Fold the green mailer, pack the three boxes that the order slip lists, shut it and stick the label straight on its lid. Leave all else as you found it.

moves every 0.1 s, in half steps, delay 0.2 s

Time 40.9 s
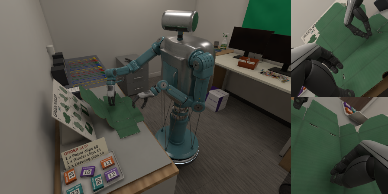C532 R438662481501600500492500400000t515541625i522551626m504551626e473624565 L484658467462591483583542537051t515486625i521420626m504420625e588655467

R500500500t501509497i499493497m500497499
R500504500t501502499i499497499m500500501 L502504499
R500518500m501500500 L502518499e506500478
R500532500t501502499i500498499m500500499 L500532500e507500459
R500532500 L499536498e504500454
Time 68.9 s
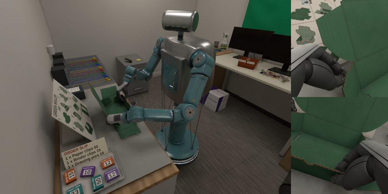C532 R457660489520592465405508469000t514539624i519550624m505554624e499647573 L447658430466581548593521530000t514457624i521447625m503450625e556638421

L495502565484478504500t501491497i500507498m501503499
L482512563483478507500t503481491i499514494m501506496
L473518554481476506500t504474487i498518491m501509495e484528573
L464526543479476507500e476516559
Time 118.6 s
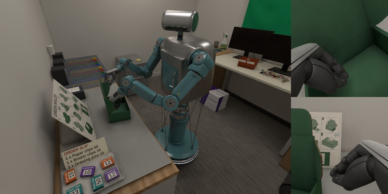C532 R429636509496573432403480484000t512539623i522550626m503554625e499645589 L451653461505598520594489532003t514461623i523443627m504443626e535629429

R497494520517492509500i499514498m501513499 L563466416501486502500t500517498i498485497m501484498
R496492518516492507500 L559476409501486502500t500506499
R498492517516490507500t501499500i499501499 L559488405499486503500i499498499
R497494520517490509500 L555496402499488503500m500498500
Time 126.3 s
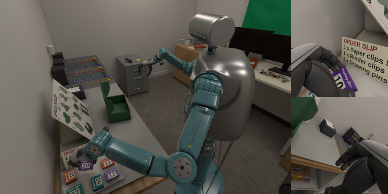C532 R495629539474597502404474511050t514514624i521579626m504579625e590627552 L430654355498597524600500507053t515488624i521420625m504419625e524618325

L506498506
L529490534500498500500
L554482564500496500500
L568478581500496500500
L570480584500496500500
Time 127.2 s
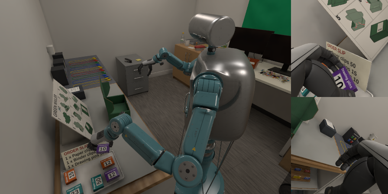C532 R495629539474597502404474511050t514514624i521579626m504579625e590627552 L449648378496597524599501512053t515488624i521420625m504419625e530623325

L551480595501496497500
L548482597500496500500
L541482601500496500500
L536482604500496500500
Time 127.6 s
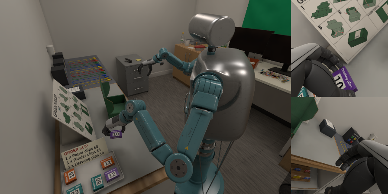C532 R495629539474597502404474511050t514514624i521579626m504579625e590627552 L461644398496597524599500515053t515488624i521420625m504419625e522630336

L528484606502496499500
L520486608
L509488610499496498500
L499490608499496498500e453488604
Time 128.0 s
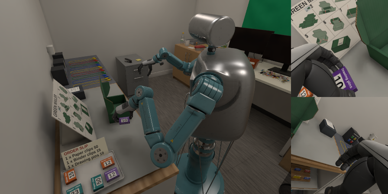C532 R495629539474597502404474511050t514514624i521579626m504579625e590627552 L468640420495597524598500519053t515488624i521420625m504419625e512636359

L487496608500496500500e458478592
L477500607503496501500e471478592
L468506605503496501500
L458514601500496500500e481470580
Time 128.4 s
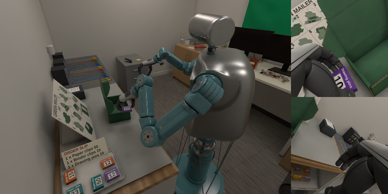C532 R495629539474597502404474511050t514514624i521579626m504579625e590627552 L467639443495597523598500522053t515488624i521420625m504419625e503632380

L451522596500496500500e470454565
L445528590503496501500t499489499e473452559
L441536583503496501500e490462563
L439544580503496501500
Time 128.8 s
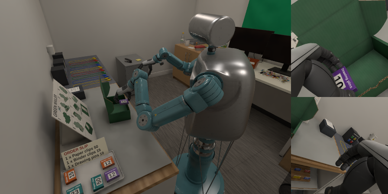C532 R495629539474597502404474511050t514514624i521579626m504579625e590627552 L458642465494597522597500525053t515488624i521420625m504419625e498624396

L440554577502496499500
L444560568502496499500e506460572
L465558540e499468539
L485552511e498488508
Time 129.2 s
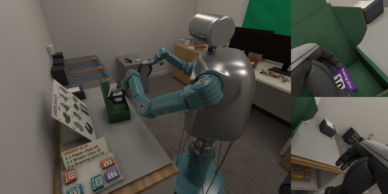C532 R495629539474597502404474511050t514514624i521579626m504579625e590627552 L446652482494597522596500528053t515488624i521420625m504419625e500616413

L497548499503500501500e500500496
L499542498e498502497
L500532500e499500498
L499522498t501492499i499505500m500504499e499500498
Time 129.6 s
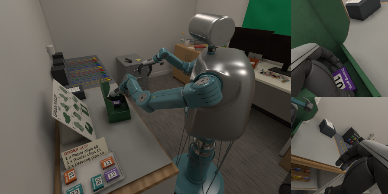C532 R495629538474597502404474511050t514514624i521579626m504579625e590627552 L443662486493597523596500529053t515488624i521420625m504419625e500614414

L499510498t500497500i500502500m500502500e500498500
Lt500501500i500499500m500499500
Lt500501500i500498500m500498500
Lt500501500i500498500m500498500
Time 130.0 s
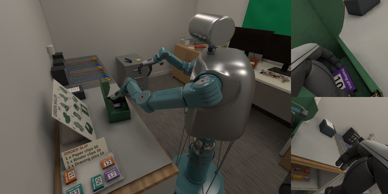C532 R495629539474597502404474511050t514514624i521579626m504579625e590627552 L443666485493597523596500529054t515489624i521420625m504419625e500614414

Lt500502500i500498500m500498500
Lt500504500i500496500m500496500
Lt500503500
hold
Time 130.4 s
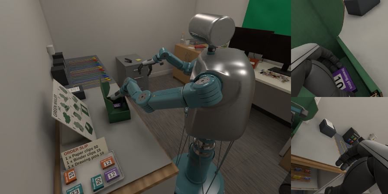C532 R495629539474597502404474511050t514514624i521579626m504579625e590627552 L443666486493597523596500529059t515491624i521417625m504416625e500614414

hold
L500498500
L500482500e490488494
L500462500e482476492
L499454498e482474492
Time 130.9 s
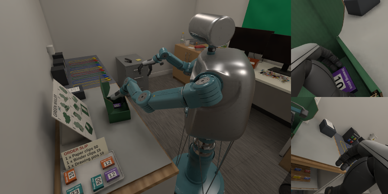C532 R495629539474597502404474511050t514514624i521579626m504579625e590627552 L443666486493597523596500529064t515493624i521414625m504414625e499613414

L500456500
L500472500
hold
hold
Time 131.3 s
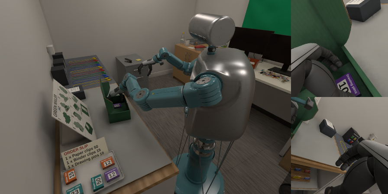C532 R495629539474597502404474511050t514514624i521579626m504579625e590627552 L443657486493597523596500529064t515493624i521414625m504414625e496609412

hold
L513470470500510500500t501503500i500496500m500496500
L529440438500522500500
L542434419500528500500
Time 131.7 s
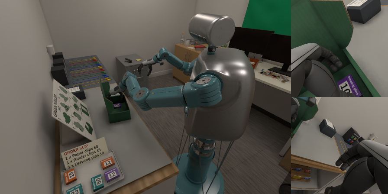C532 R495629539474597502404474511050t514514624i521579626m504579625e590627552 L444654484494597523596500526066t515494624i521413625m504413625e494609409

L551444419500528500500
L557456418499528498500t500501500e484494390
L559466414499528498500e493492389
L561474408499528498500e503494388
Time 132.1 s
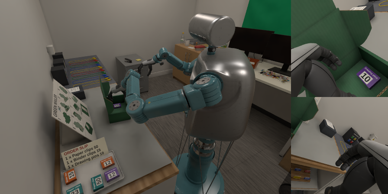C532 R495629539474597502404474511050t514514624i521579626m504579625e590627552 L454642467498597525600501507071t515496624i521410625m504410625e489609384

L560482407499528498500e512494387
L554490405499528498500e523490382
L550498401499528498500e534484377
L541504397499528498500e549474371
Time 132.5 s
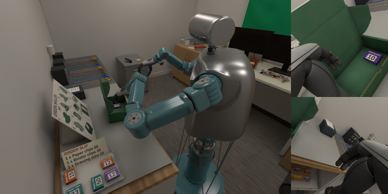C532 R495629539474597502404474511050t514514624i521579626m504579625e590627552 L466638447503597524599501487071t515496624i521410625m504410625e491608360

L531510393499526498500e562464369
L517516392499526498500e574450374
L506522393499528498500
L493524394500528500500
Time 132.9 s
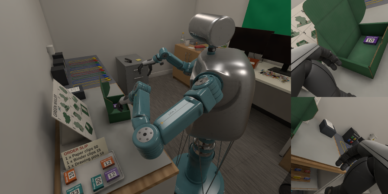C532 R495629539474597502404474511050t514514624i521579626m504579625e590627552 L473640424508597523595500467071t515496624i521410625m504410625e503601333

L482526395500528500500
L472524397500528500500
L465524398500526500500
L459524399500526500500
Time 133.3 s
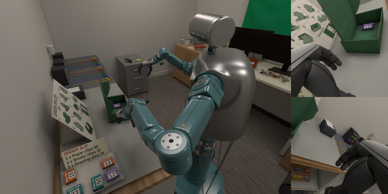C532 R495629539474597502404474511050t514514624i521579626m504579625e590627552 L470645402512597521586500448071t515496624i521410625m504410625e520587316

L454522402500528500500
L452520403500528500500
L452518403500528500500
L452516403500528500500
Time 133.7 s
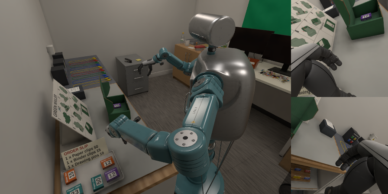C532 R495629539474597502404474511050t514514624i521579626m504579625e590627552 L461650380516597518574500433071t515496624i521410625m504410625e524583313

L453514405500528500500
L456512401498528501500
L458508400498528501500
L465506401498526501500
